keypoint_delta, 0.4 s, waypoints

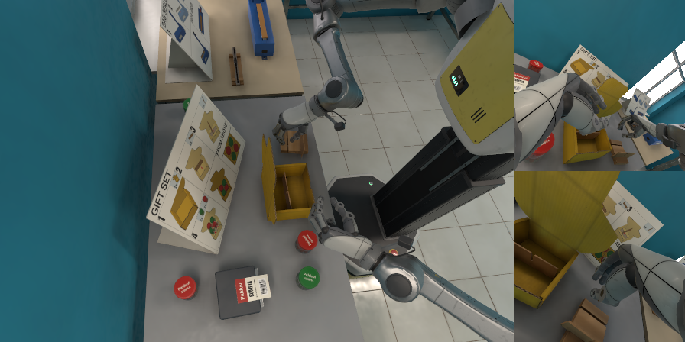R 141 816 542, -7 100 -1, -99 -7 -11, 16, tips 16 34 134, 26 66 135, 7 67 135, -11 43 71. L 211 694 273, -12 26 96, 99 0 12, 16, tips 16 -34 134, 26 -66 135, 6 -67 135, -11 -44 71. Base. Camera 1734, 4 89 46, 100 -5 0

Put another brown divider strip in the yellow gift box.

R540520577509499498500500502t500500500i500500500m500500500r500500500 L500500501t500500500i500500500m500500500r501500500 B500500500
